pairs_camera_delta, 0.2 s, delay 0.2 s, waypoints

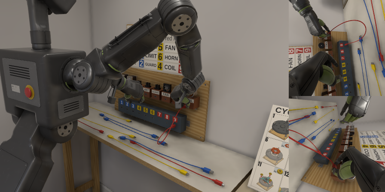R 181 41 1037, 45 57 69, -72 -23 65, 2, tips 16 34 124, 16 57 126, 7 44 66, -10 42 59, -21 41 53. L -44 25 1078, -2 49 87, -100 0 -2, 15, tips 15 -25 124, 15 -68 125, 7 -43 74, -10 -41 66, -21 -39 59. Base. Camera 509, 1 -96 -27

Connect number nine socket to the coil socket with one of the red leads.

R: position x=+4 y=+0 z=+10 rotation rx=-0.4 ry=+0.4 rz=+0.3 grip=-1 thumb thumb_x=+1 thumb_y=+5 thumb_z=-1 index index_x=+1 index_y=-5 index_z=-1 middle middle_x=+0 middle_y=+0 middle_z=+0 ring ring_x=+0 ring_y=+0 ring_z=+0 little little_x=+0 little_y=+0 little_z=+0 | L: position x=+0 y=+0 z=+0 grip=+1 thumb thumb_x=+0 thumb_y=+0 thumb_z=+0 index index_x=+0 index_y=+0 index_z=+0 middle middle_x=+0 middle_y=+0 middle_z=+0 ring ring_x=+0 ring_y=+0 ring_z=-1 little little_x=+0 little_y=+0 little_z=+0 | base forward=+0 left=+0 turn_left=+0.0
